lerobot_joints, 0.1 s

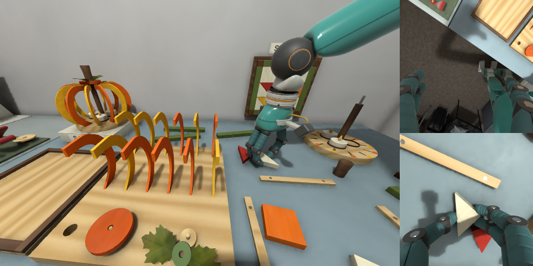R joints 84 82 -99 116 83 -58 -32, 379 -324 1, 0 0 -100, 7 100 0, 25, tips 0 -22 145, 12 21 146, -12 20 147. L joints 107 110 -70 124 -61 101 -49, 299 371 316, 0 0 -100, 0 -100 0, 126, tips 0 75 145, 12 -74 147, -12 -74 147. Torso joints 475. Base. Head -25 29. Camera 190 -39 235, 79 -37 -48, -43 -90 0
{"right_j1.pos": 83.7, "right_j2.pos": 81.6, "right_j3.pos": -99.0, "right_j4.pos": 116.3, "right_j5.pos": 83.4, "right_j6.pos": -58.3, "right_j7.pos": -32.3, "right_grip.pos": 20, "right_thumb_x.pos": 0.0, "right_thumb_y.pos": -22.0, "right_thumb_z.pos": 145.2, "right_index_x.pos": 11.5, "right_index_y.pos": 21.3, "right_index_z.pos": 146.5, "right_middle_x.pos": -11.5, "right_middle_y.pos": 19.5, "right_middle_z.pos": 146.8, "left_j1.pos": 107.0, "left_j2.pos": 110.2, "left_j3.pos": -70.3, "left_j4.pos": 123.8, "left_j5.pos": -60.9, "left_j6.pos": 101.3, "left_j7.pos": -49.0, "left_grip.pos": 100, "left_thumb_x.pos": 0.0, "left_thumb_y.pos": 75.1, "left_thumb_z.pos": 145.4, "left_index_x.pos": 11.5, "left_index_y.pos": -74.0, "left_index_z.pos": 146.6, "left_middle_x.pos": -11.5, "left_middle_y.pos": -74.0, "left_middle_z.pos": 146.6, "t1.pos": 475.0, "forward.pos": 0.0, "left.pos": 0.0, "turn_left.pos": 0.0, "pan.pos": -25.3, "tilt.pos": 28.6}

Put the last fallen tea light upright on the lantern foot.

{"right_j1.pos": 83.4, "right_j2.pos": 82.5, "right_j3.pos": -98.9, "right_j4.pos": 116.1, "right_j5.pos": 83.1, "right_j6.pos": -58.0, "right_j7.pos": -30.1, "right_grip.pos": 9, "right_thumb_x.pos": 0.0, "right_thumb_y.pos": -13.9, "right_thumb_z.pos": 142.9, "right_index_x.pos": 11.5, "right_index_y.pos": 14.9, "right_index_z.pos": 144.6, "right_middle_x.pos": -11.5, "right_middle_y.pos": 12.6, "right_middle_z.pos": 144.8, "left_j1.pos": 107.0, "left_j2.pos": 110.2, "left_j3.pos": -70.3, "left_j4.pos": 123.9, "left_j5.pos": -60.9, "left_j6.pos": 101.3, "left_j7.pos": -48.9, "left_grip.pos": 100, "left_thumb_x.pos": 0.0, "left_thumb_y.pos": 75.1, "left_thumb_z.pos": 145.4, "left_index_x.pos": 11.5, "left_index_y.pos": -74.0, "left_index_z.pos": 146.6, "left_middle_x.pos": -11.5, "left_middle_y.pos": -74.0, "left_middle_z.pos": 146.6, "t1.pos": 475.0, "forward.pos": 0.1, "left.pos": 0.2, "turn_left.pos": 0.0, "pan.pos": -25.3, "tilt.pos": 28.6}
